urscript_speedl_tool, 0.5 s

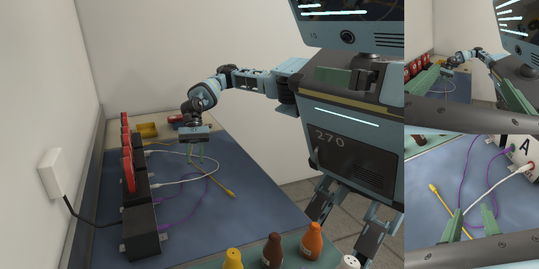R -46 459 732, 3 69 -72, -100 -1 -5, 33. L 236 90 389, -28 7 96, 96 4 28, 110. Base. Camera 527, -2 44 90, 100 5 0

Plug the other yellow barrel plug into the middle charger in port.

speedl(in_tool([0.091, -0.116, 0.106, 0.65, 0.01, -0.60]), a=5) # right
rq_move(180) # right
speedl(in_tool([0.000, 0.000, 0.000, 0.00, 0.00, 0.00]), a=5) # left
rq_move(0) # left
set_base([0.000, 0.000, 0.000])
